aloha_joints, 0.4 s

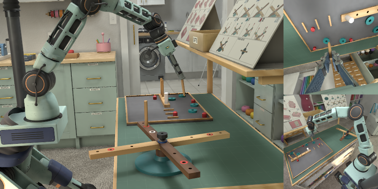R joints 5 30 42 88 -42 50 50, 631 217 932, 46 2 -89, -2 100 1, 10. Torso joints 200. Base. Camera 336 -1324 1204, 7 97 -22, 100 -8 -4
[0.093, 0.529, 0.728, 1.536, -0.740, 0.868, 0.872, 0.08, 0.200, 0.000, 0.000, 0.000]

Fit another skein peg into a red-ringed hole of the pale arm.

[0.350, 0.452, 0.768, 1.636, -0.612, 0.821, 0.660, 0.00, 0.200, 0.000, 0.000, 0.000]
